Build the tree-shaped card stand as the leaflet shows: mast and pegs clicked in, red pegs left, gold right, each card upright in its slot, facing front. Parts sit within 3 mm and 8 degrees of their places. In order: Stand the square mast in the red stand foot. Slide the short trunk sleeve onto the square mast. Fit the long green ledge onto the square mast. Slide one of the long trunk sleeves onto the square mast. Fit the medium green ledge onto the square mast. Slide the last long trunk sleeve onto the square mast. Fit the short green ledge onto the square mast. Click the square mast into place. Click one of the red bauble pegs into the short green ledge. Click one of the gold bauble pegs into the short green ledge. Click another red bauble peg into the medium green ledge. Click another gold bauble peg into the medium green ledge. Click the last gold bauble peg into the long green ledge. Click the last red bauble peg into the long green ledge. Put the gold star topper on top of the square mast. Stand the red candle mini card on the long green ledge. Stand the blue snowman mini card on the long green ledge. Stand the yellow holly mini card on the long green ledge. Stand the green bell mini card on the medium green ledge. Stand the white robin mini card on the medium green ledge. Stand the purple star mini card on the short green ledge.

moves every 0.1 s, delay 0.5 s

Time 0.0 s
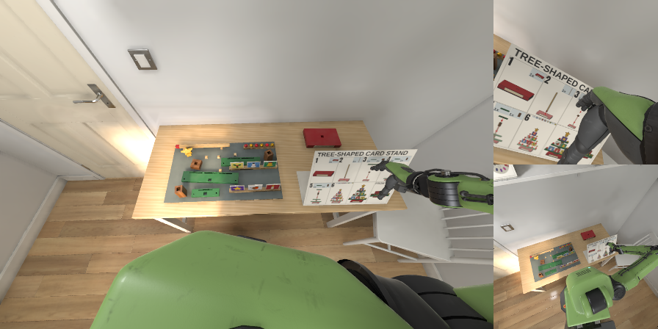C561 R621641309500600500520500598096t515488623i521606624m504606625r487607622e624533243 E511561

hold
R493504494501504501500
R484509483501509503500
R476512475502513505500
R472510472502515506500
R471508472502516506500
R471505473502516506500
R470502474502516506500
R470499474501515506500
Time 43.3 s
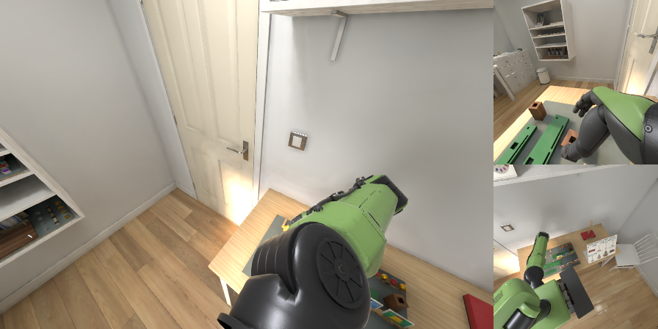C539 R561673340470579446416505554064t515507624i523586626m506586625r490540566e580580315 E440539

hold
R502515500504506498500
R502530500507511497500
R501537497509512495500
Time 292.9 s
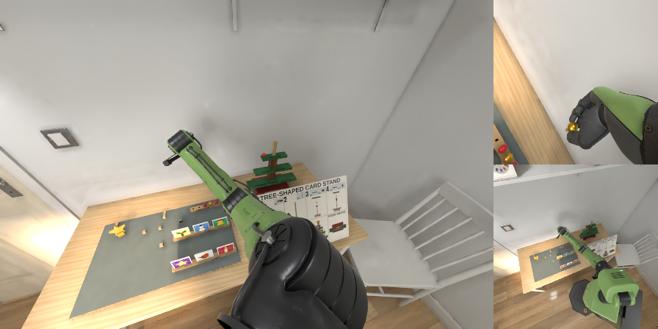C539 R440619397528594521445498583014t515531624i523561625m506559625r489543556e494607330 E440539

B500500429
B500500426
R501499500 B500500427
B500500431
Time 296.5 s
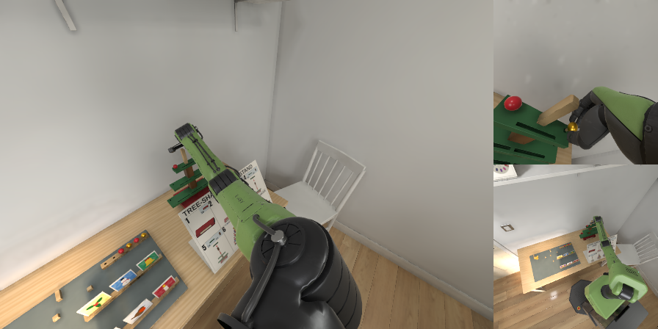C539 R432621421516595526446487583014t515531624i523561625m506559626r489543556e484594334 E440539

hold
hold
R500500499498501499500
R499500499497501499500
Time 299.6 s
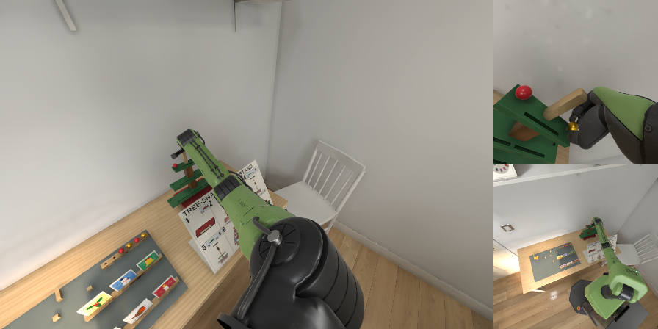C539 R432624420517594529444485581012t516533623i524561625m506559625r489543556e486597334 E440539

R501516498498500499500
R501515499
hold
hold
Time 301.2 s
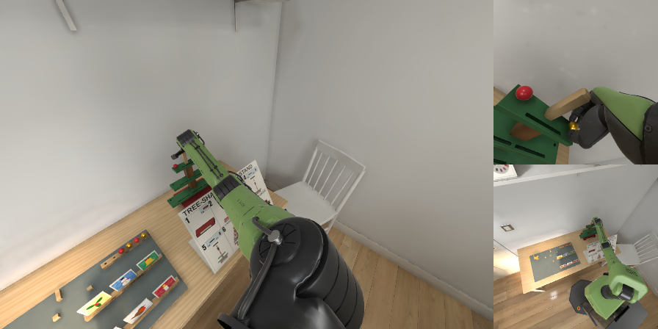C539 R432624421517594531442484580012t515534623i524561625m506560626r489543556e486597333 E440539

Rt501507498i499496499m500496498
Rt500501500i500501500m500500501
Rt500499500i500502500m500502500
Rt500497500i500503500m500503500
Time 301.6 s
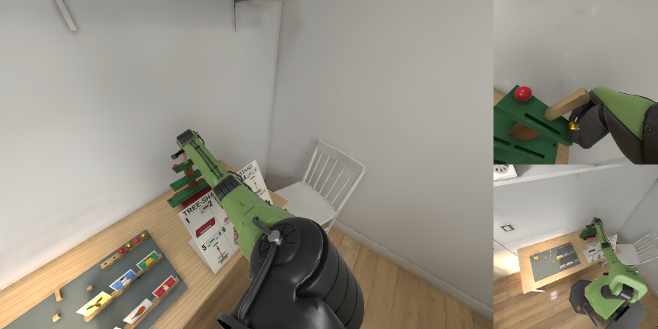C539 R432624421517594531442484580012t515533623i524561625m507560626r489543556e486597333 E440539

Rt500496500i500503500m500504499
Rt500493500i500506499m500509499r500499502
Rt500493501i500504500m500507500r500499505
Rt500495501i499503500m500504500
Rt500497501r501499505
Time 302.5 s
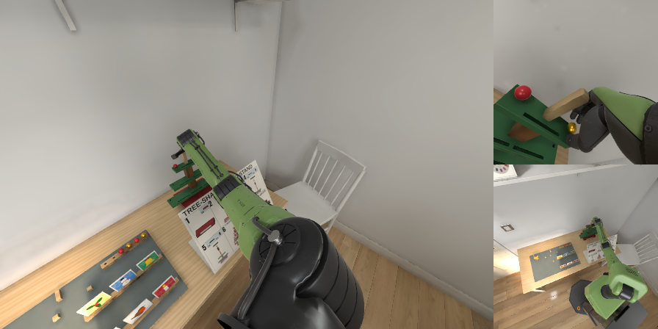C539 R432624421517594531442484580030t515524624i524569625m507569626r489542560e486597333 E440539

hold
R500491500
R500479499500500499500t501499501
R501466499t500501501
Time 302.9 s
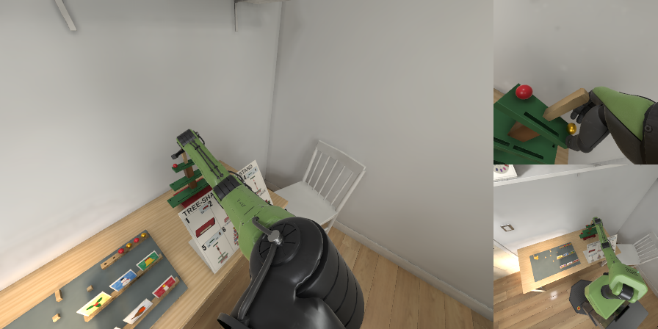C539 R432624421517594531442484580031t515523624i524569625m507569626r490541565e486597333 E440539

R504461497500501499500t500502500
R512467487498503497500
R520479476497504495500
R520494464496503494500
R513506455497501495500
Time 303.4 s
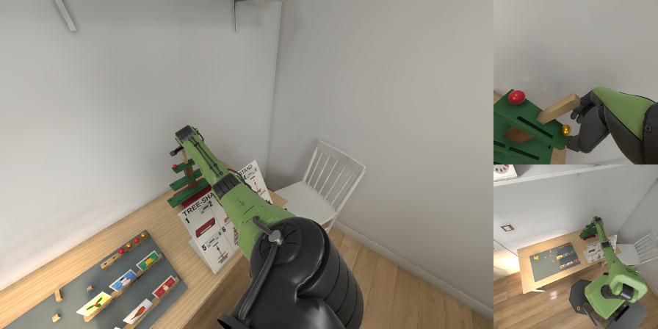C539 R432616421518593531442484580032t515522625i524569625m507569626r490540566e486595334 E440539

R500512451497498497500
R489514450498495500500
R481515451499493502500
R478516452499491504500
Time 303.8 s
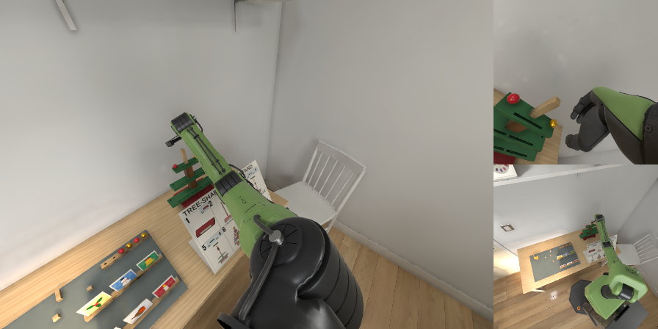C539 R439606411524593527444490583030t515524624i524569625m507569626r490540566e489597335 E440539

R475517454499489504500
R473520455500487504500
R473522457500485503500
R476524458501484502500
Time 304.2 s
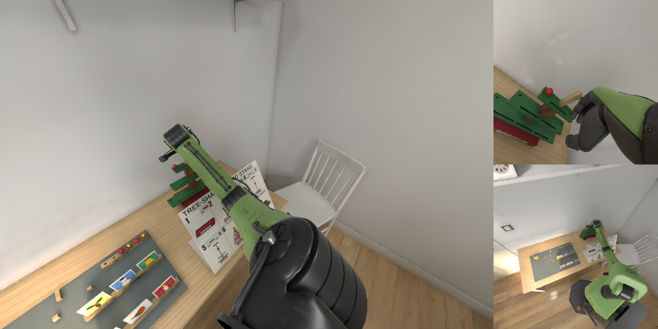C539 R436612390523593527439492579030t515524624i524569625m507569626r490540566e493608328 E440539

R482521458501486502500
R489516461500489502500
R495509476499494501500
R498503491
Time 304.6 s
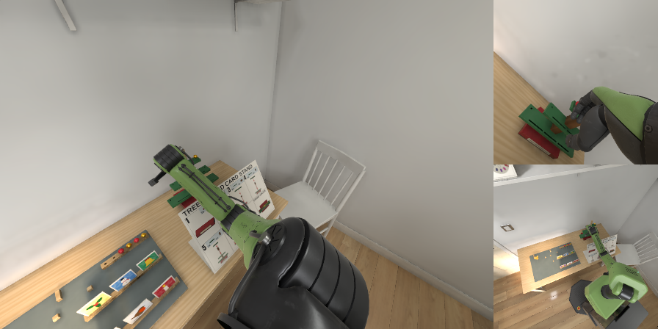C539 R425620371512594531426488566030t515524624i524569625m507569626r490540566e492619317 E440539

hold
R499500500500500500500
hold
B500500509
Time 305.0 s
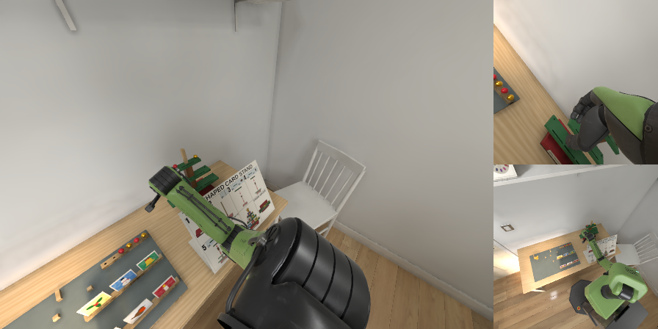C539 R420627357505594533416486553030t515524624i524569625m507569626r490540566e493627307 E440539

B500500524
B500500541
R498500499 B500500554
R498500499 B500500563
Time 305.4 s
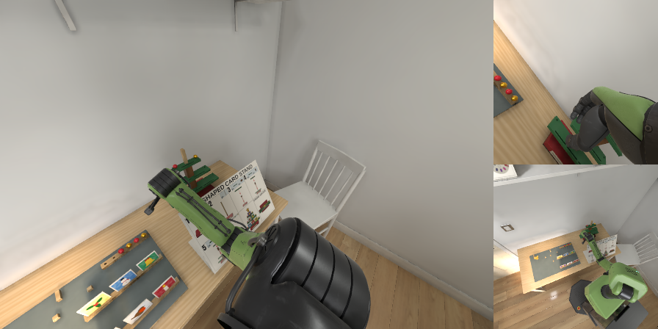C539 R419627356504594533416486552030t515524624i524569625m507569626r490540566e492627306 E440539

B500500567
B500500567
B500500562
B500500552
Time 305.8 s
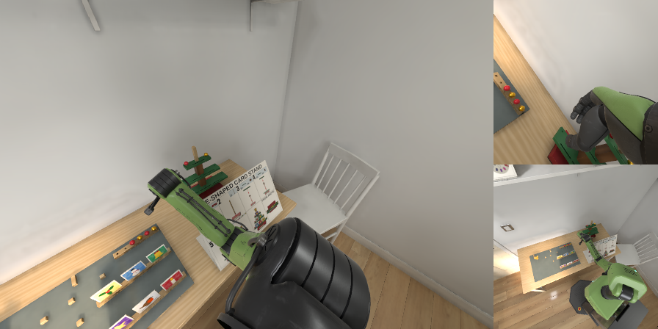C539 R419627356504595532416486552030t515524624i524569625m507569626r490540566e492627306 E440539

B500500538
B500500521
R501500500
R502500501
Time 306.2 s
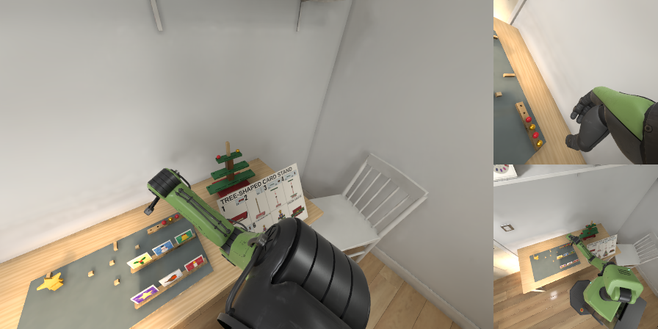C539 R419627356504595532416486552030t515524624i524569625m507569626r490540566e492627306 E440539

R501500500
hold
hold
R500502500
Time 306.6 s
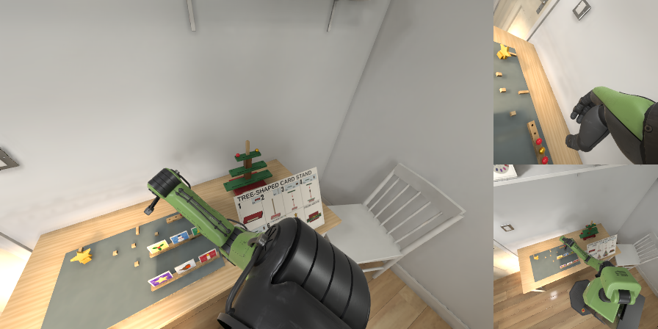C539 R419627356505594533416486552030t515524624i524569625m507569626r490540566e492627306 E440539

R500508500e500508500
R500516500e500517500
R500523500e500522500
R500525500e501523499
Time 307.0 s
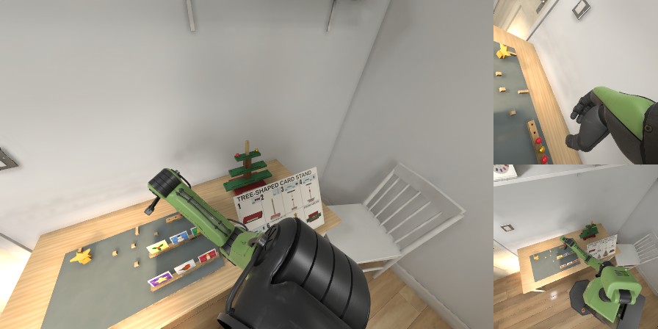C539 R419627356504594533416486553030t515524624i524569625m507569626r490540566e493627306 E440539

R500524500e501522499
R499520499e499520500
R499512499e497516501
hold
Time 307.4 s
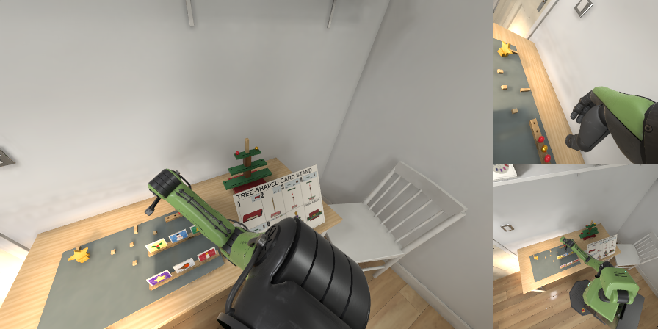C539 R419627356504594533416486553030t515524624i524569625m507569626r490540566e493627306 E440539

hold
hold
hold
hold
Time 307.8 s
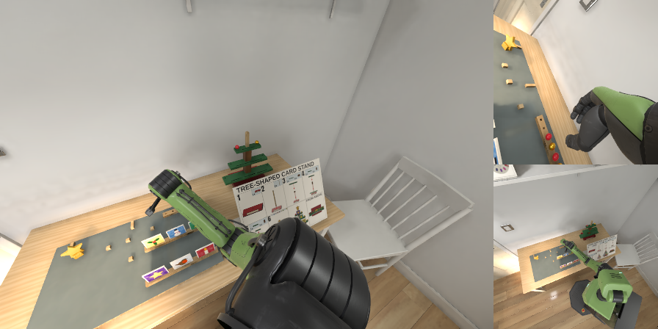C539 R419627356504594532416486552030t515524624i524569625m507569626r490540566e492627306 E440539

R495515508t500498500i500502500m500502500
R491530517499500499500
R489540520
R490542520499500499500
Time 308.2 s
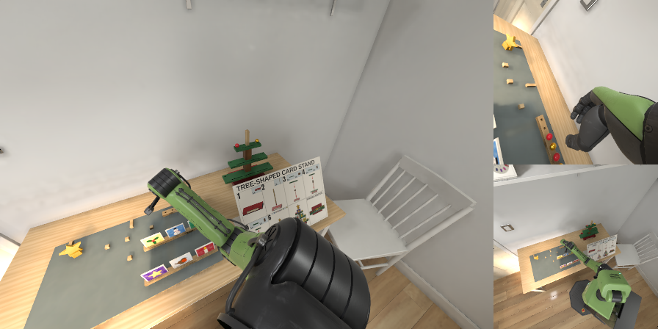C539 R419627356504594533416486552030t515524624i524569625m507569626r490540566e492627306 E440539

R494543518499500499500
R497541516
R499537513500500500500
R501531510
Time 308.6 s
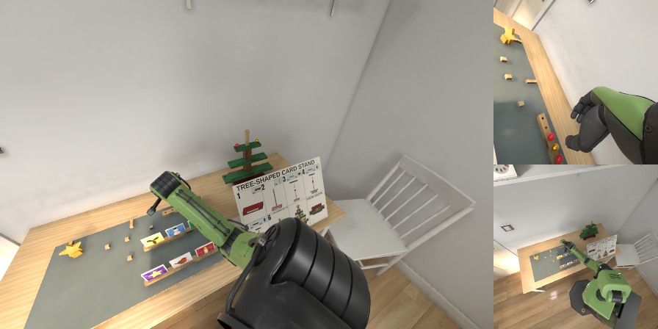C539 R416637362506595532416487553034t515523624i524571625m507571626r490540566e493627306 E440539

R502524507500500500500
R502518505
R502513504
R501510503
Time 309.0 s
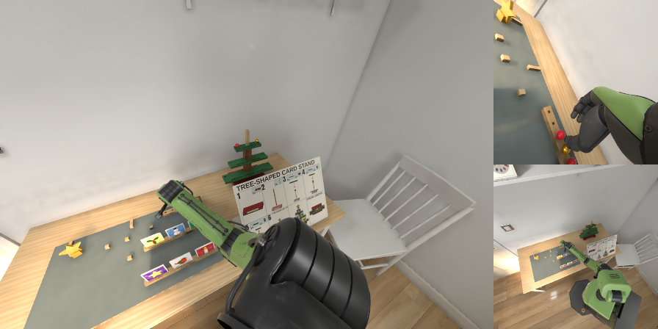C539 R414655369507595530416489553034t515522624i524571625m507571626r490540566e493627306 E440539

R501506502500500500500
hold
hold
hold
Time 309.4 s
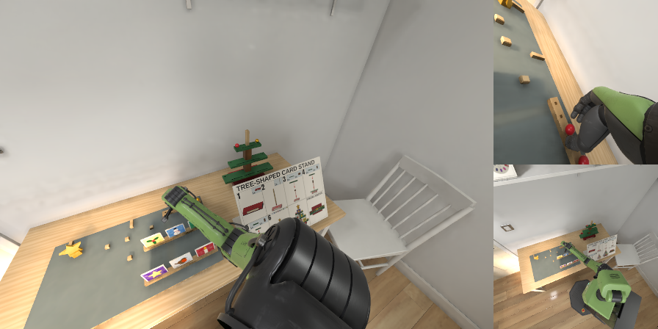C539 R415663372508595530416489553034t515522624i524571625m507571626r490540566e494627306 E440539

hold
R499499500
R498499499
R498499499
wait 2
